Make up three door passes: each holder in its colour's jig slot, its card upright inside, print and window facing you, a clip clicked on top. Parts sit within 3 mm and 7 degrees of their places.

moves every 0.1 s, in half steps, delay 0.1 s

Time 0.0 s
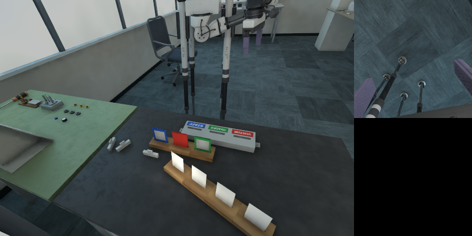C539 R583563446512599499429508430110e622532520

hold
B502502500
B509508500
B518516500
B527524500
B534530500
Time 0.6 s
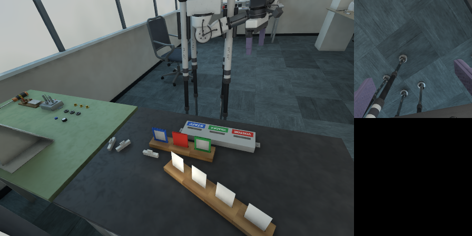C539 R587563438512599499429508430110e625532513

B540535500
B544538500
B546540500
B546541500
B544539500
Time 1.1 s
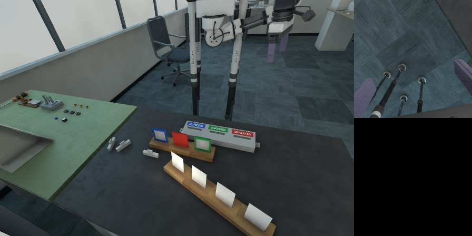C539 R600563411512599499429508430110e638532485

B541535500
B535530500
B528525500
B519518500
B511509500
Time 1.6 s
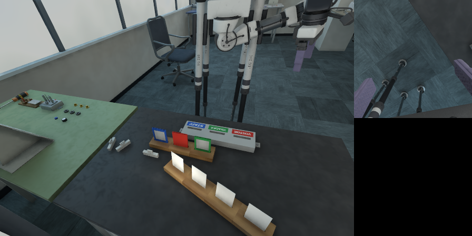C539 R609563390512599499429508430110e648532465

hold
hold
hold
hold
hold
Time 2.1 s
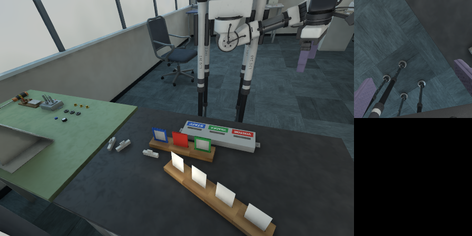C539 R609563390512599499429508430110e648532464

hold
hold
R483504496497504500465e496484501
R462508490497510500500e490470498
R439514484494518500500e487474482
R418518478490524501500e489494462
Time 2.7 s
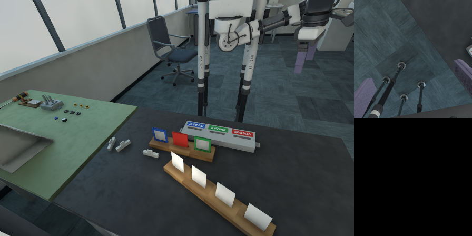C539 R605564388512599497426507433102e646528462

R404522474487528500500
R397524472487530500500
R396524471490530501500
R394522472490530501500
R397522472487530500500
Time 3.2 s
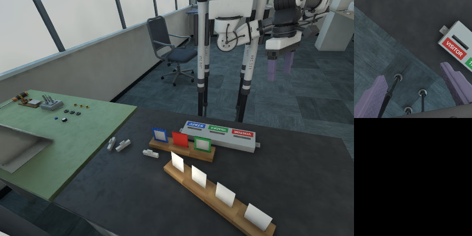C539 R579570381510598485411502454075e641528446

R396524473487530500500e466514426
R396522473487530500500e461524420
R394522472489530502500e455520423
R394522472489530502500e450508429
R396522473487528500500e444504432
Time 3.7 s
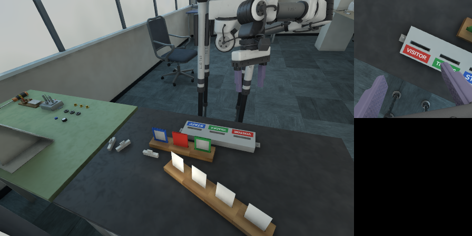C539 R552576374504596473402498479075e630531427

R396522473487530500500
R394524472487530500500
R394524472487530500500
R396522473487530500500
R396520473489530502500
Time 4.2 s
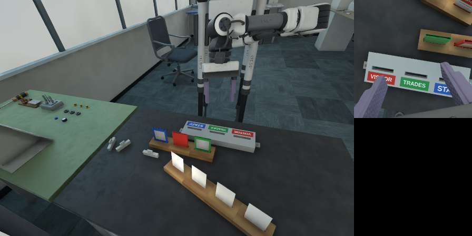C539 R524582368495593462400498506075e613532410

R394522472489530502500
R396528473489528499500
R403536475489528499500
R422552480490522501500
R444564484493516501500
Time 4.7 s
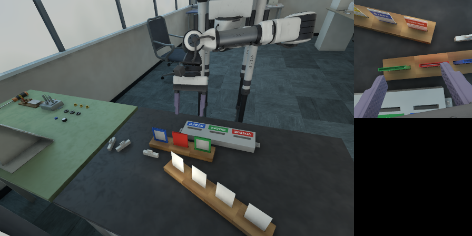C539 R497589361485589456405500532075e595537399

R471560491496508501500
R490544495
R499524498
hold
hold
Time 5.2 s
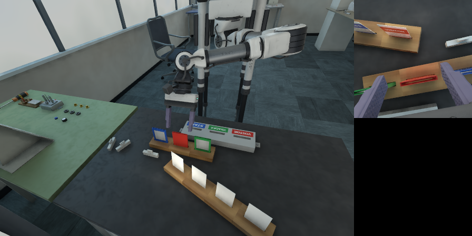C539 R491601360483587455407500537075e592542397

hold
R500514500501502502500
R497530503
R497542503
R496544501
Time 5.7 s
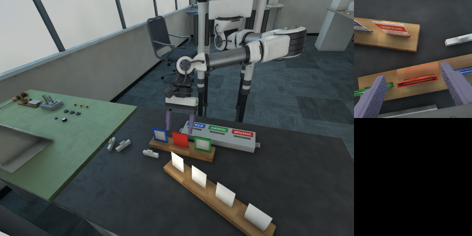C539 R491606360482588456407500538075e592545397

R498540501
R500532500
R500518500
hold
hold
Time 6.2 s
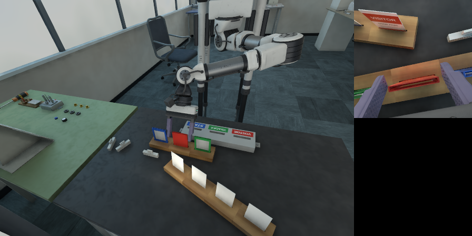C539 R491613360481588455407499538075e592549396

hold
R500500500500500500482
hold
hold
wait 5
R500488500500500500493
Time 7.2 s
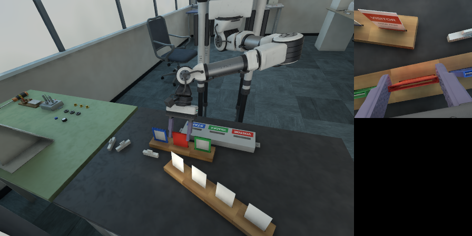C539 R491613360481588455407499538061e592549396

R500468500500500500504
R500442500
R500416500
R516404500
R539406503
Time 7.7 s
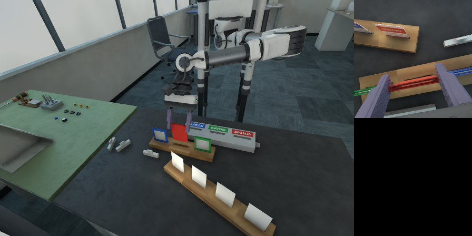C539 R492596360481588455407500537061e593540398

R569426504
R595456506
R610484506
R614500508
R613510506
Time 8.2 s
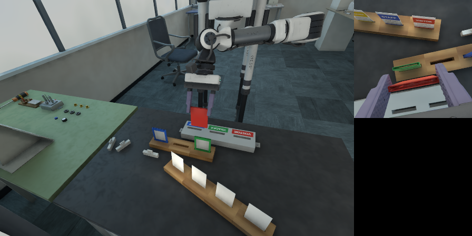C539 R516586362481587455407499538061e615537410

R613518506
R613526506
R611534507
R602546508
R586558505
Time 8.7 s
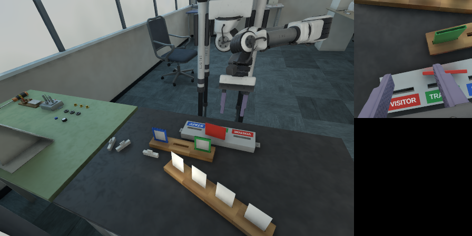C539 R544593363481587455407499538055e637545431

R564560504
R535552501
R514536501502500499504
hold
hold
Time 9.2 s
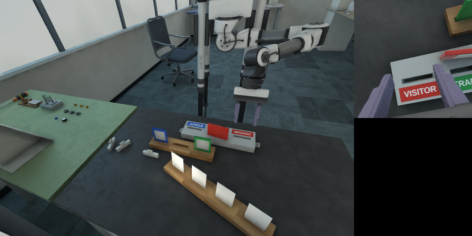C539 R553604364482588456407500538055e642551438

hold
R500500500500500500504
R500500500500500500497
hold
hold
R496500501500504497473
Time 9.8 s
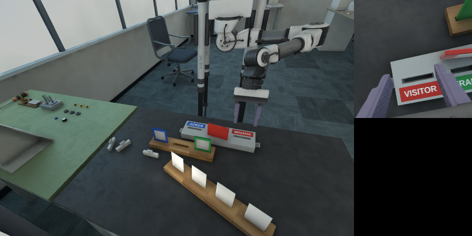C539 R553604364482588456407500538056e642551438

R491500502503510492500
R487502503505518485500
R484502506507526481500
R481500506507530478500
R480500507509530477500
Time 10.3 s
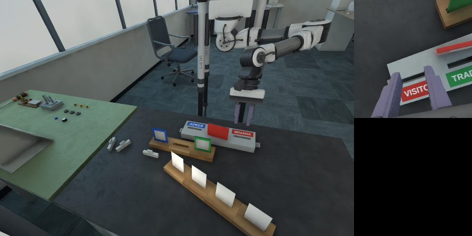C539 R550605365487592462416510553031e637546431

R480500507509530477500
R481500506509530477500
R481500506509530477500
R480500507509530477500
R480500507509530477500
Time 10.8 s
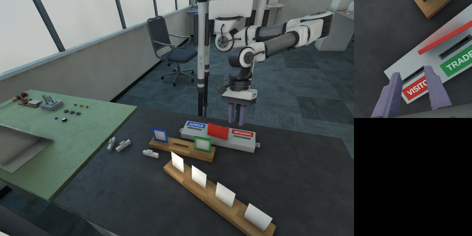C539 R545605367498596472437521575031e628538422

R481498506507532478500
R481498506507530478500
R481498506508530475500
R481498506508530475500
R483498504509530477500
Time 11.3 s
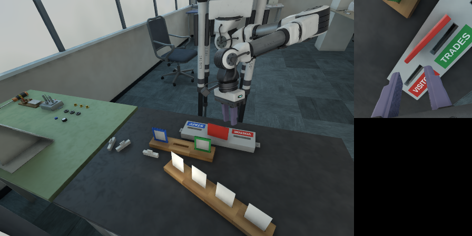C539 R540604368512597477466526590031e617533413

R483500504509530477500
R481498506509530477500
R481498506509530477500
R481498503509532477500
R481498503509532477500
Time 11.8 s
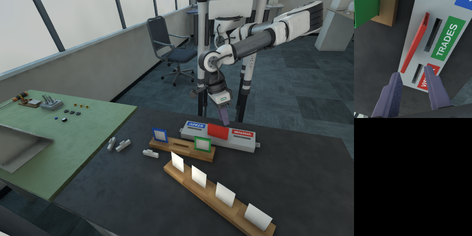C539 R535604369526594480497522598031e605529406

R481498503508530475500
R481496503506530476500
R481496503509530477500
R481496503509530477500
R481498503509530477500
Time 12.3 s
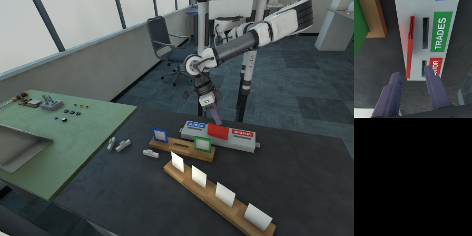C539 R530603370540589477528512595031e592526402

R481498503507528478500
R483496501506526479500
R486498502505522485500
R490498501504514489500
R496500501502506493500
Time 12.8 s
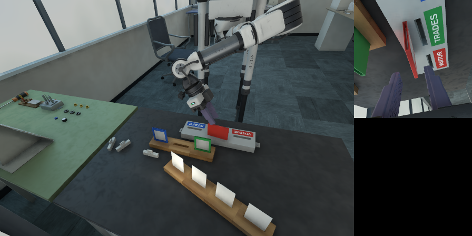C539 R527603371549583472548501588031e583525399

hold
R500500500
hold
R500502500
R502512499
R503524497
R503532497
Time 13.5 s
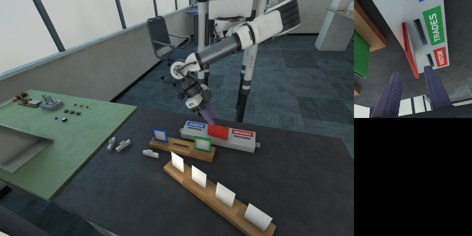C539 R527604370550582472549500587031e582526399

R502536499
R501534502
R500526500
R500516500
hold
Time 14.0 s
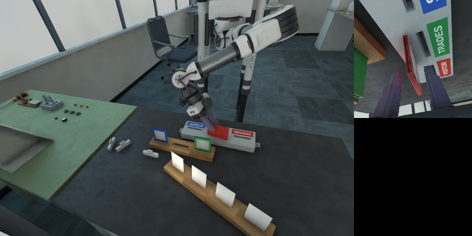C539 R527612370550582472549500587031e581530397

hold
hold
R500500500501500502468
hold
hold
hold
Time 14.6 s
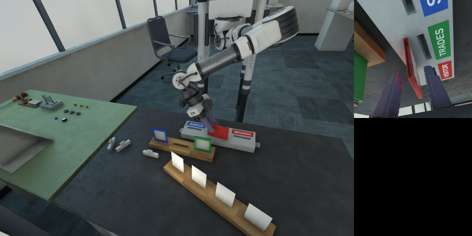C539 R527613370549582472549500587031e582530397

hold
hold
hold
hold
R500494500
R500484500
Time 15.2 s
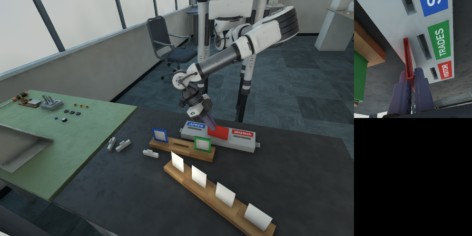C539 R527612370549582472549500587006e582530397

R503474500501500504500
R511468498506500513500
R520470496510498523500
R526478496514498532500
R527488495517498535500
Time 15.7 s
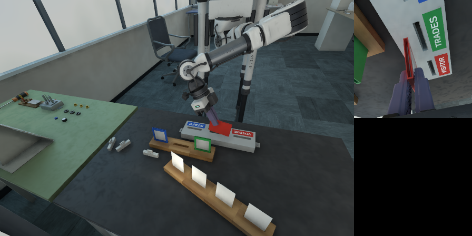C539 R530605370536591478548502588006e594527402

R527492495517498535500e591530533
R527494495517496535500
R527494495518498537500
R527496495518498537500
R526496496518498537500
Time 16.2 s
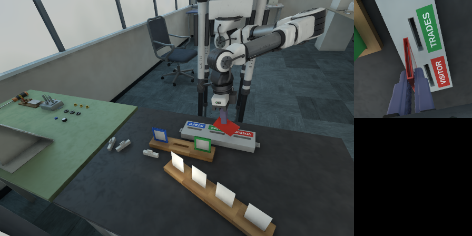C539 R537604368505600494546503589006e616537411

R526494496517498535500
R526494494517496535500
R527494495517496535500
R527494495518498537500
R527494495518498537500
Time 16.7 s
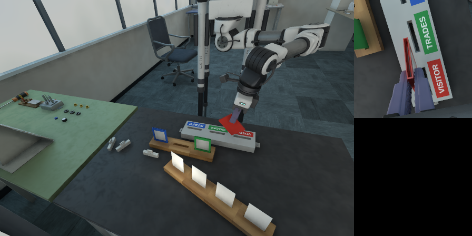C539 R544602367473596510543503590006e629550421

R525494495517498535500
R527496495517498535500
R527496495517498535500
R529498494518498537500
R527500495517498535500
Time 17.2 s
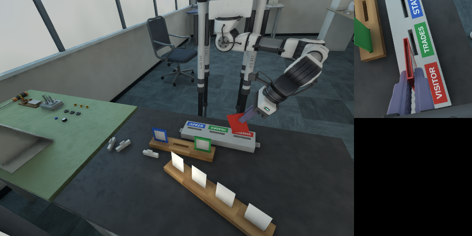C539 R551601366444579523540502592006e635566427

R527506495517498535500
R526514494516498534500
R523522493513498528500
R516528497510498518500
R507526499505500509500
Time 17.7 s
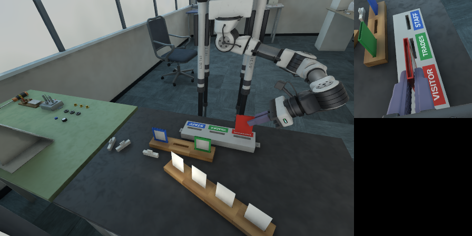C539 R558605364425558531538500593006e635580431

hold
hold
hold
R500506500501498502500
R499512498503496500500
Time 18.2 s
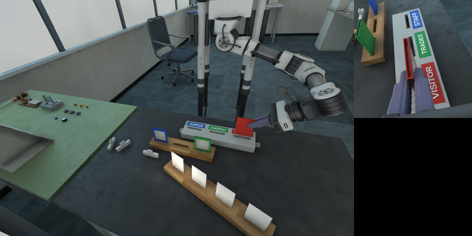C539 R558607364424557531538500593006e634581431

R499516498503496500500
R500518500
R500522500
R500526500
R500526500
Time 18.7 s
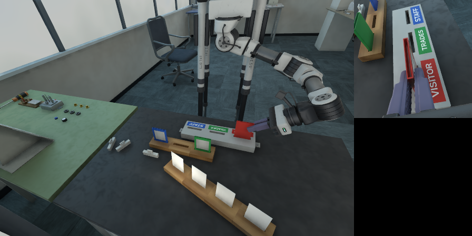C539 R558612364423556531536499593006e634584432

R500524500
R500514500
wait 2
R500504500500500500540
R500504500500500500540
R500504500500500500540
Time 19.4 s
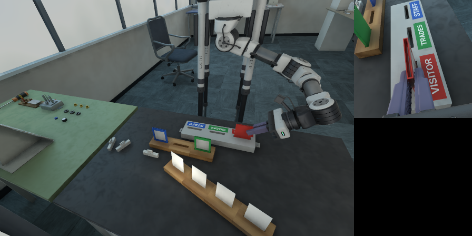C539 R558615364423556530536499593006e633586432

R500504500500500500540
R500500500500500500540
R500498500500500500540
R500498500500500500530
hold
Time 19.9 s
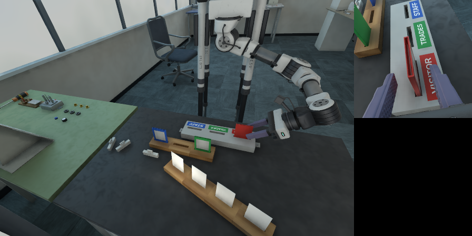C539 R558615364423556530536499593046e633586432

hold
hold
hold
hold
R500490500
R500472500
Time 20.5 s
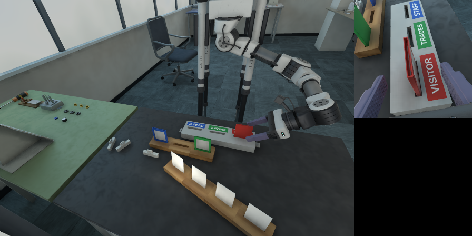C539 R558615364423556530536499593075e633586432

R493456498500494497500
R479450494502484493500
R469456492505474490500
R462466490505468490500
R461478488505466488500
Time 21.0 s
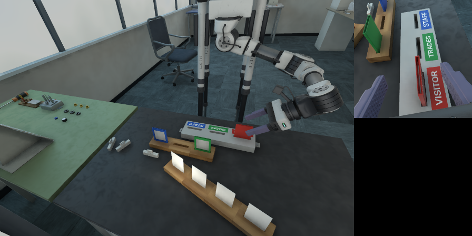C539 R553605363422559521523495597075e636579433

R460484487505466488500e512464505
R460488487505464488500
R461490488505464488500
R461492488505464488500
R461492488505466488500
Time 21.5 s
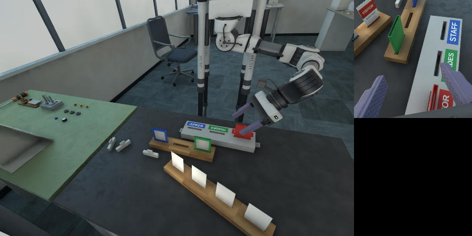C539 R543601360426568500491490599075e639569433

R461492488505466488500
R464490489504464489500
R464490489504464489500
R464490489505464488500
R462492490505464488500
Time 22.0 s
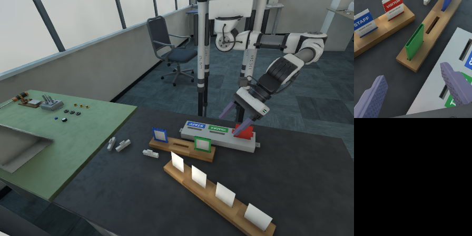C539 R533598357437575482460488591075e636552429

R465492490505464488500
R467492492505464488500
R465494490505466488500
R464496491505466488500
R465496490505464488500e442444466
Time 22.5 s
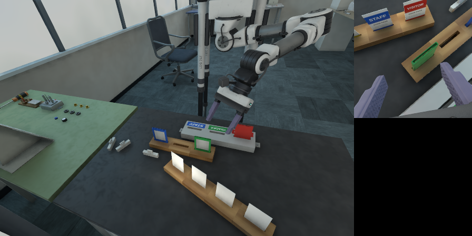C539 R524597354454583468433490573075e625532421

R467498492505464488500e443470462
R467504492505464488500e448494458
R467510492504466489500e448510455
R468518493504466489500e443512454
R475526495502472490500e448508463
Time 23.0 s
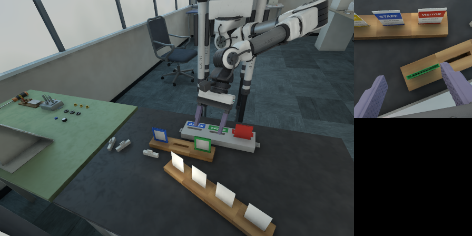C539 R515598352474588461413496548075e611530410

R485532497502484493500
R493526498502492496500
R497514500
hold
hold
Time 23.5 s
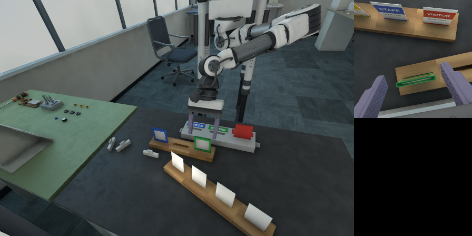C539 R512603352483590460407499538075e605531406

hold
R500512500
R500524500
R500532500
R500532500
R500530500
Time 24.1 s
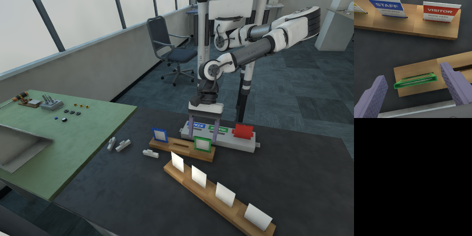C539 R512608352483590460408499538075e605534405

R501526502
R500516500
hold
hold
hold
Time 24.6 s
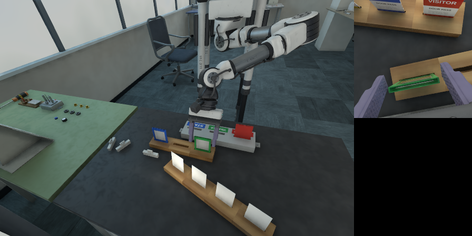C539 R512613352483590460408499538075e605536404

R500500500500500500482
hold
hold
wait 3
R500488500
R500468500500500500493
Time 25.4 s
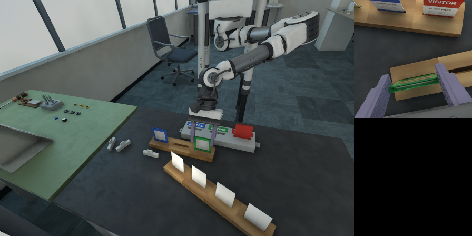C539 R512613352483590460408499538061e605536404

R503456503500506500504
R502458506500520500500
R502470509500532500500
R503480510500538500500
R503490510500538500500
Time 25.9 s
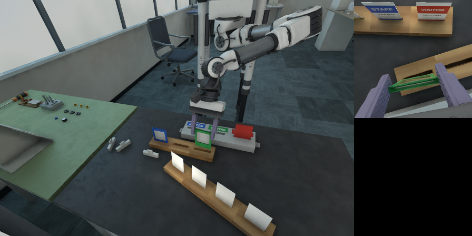C539 R512604353477590463415500552061e610533408

R505494512500538500500
R505496512501540502500
R505498512501540502500
R506500510500538500500
R505500512500538500500
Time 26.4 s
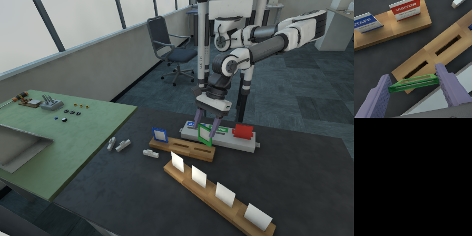C539 R513602356465590473438499579061e616538411

R505498512500540500500
R506498513500540500500
R506500513500540500500
R506500513500540500500
R506498513500538500500
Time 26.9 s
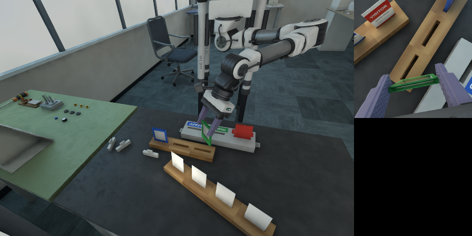C539 R515602359458590487470500595061e619545412

R508498512502538499500
R508498512502540499500
R506500513501540502500
R507500515501540502500
R509498513500540500500
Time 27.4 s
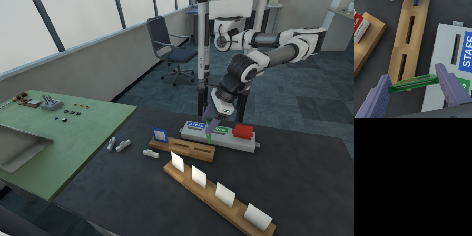C539 R517602363456590502504499600061e619551411

R508498512500538500500
R508500512500538500500
R508500512500540500500
R510498512500540500500
R510498512500538500500
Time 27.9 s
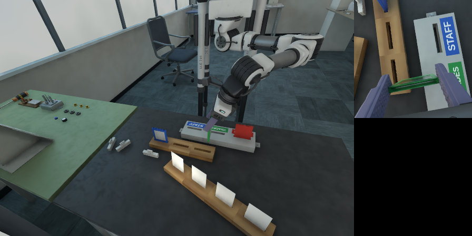C539 R519601366460590518539500592061e616554408

R509498513500538500500
R510498512500540500500
R510500512500540500500
R510500512500538500500
R510498512500538500500
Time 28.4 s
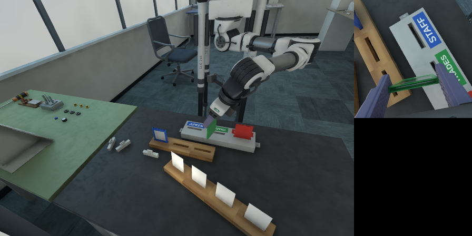C539 R522601369468590530569500573061e613556406

R512498511500538500500
R512498511502540499500
R511500509500540497500
R511500509499538498500
R512498511500538500500
